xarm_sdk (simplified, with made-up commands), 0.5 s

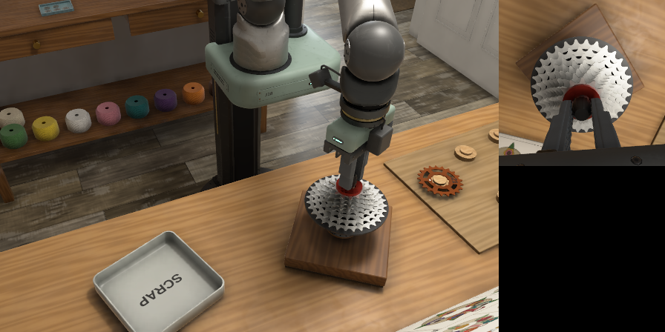R 646 -122 162, 0 0 -100, -38 93 0, 19. Base. Camera 1123 -512 711, -68 30 -66, 41 91 0
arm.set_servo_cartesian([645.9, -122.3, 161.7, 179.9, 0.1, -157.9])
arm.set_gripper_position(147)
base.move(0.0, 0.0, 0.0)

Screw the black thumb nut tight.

arm.set_servo_cartesian([645.6, -123.3, 160.7, 179.9, 0.1, -168.1])
arm.set_gripper_position(263)
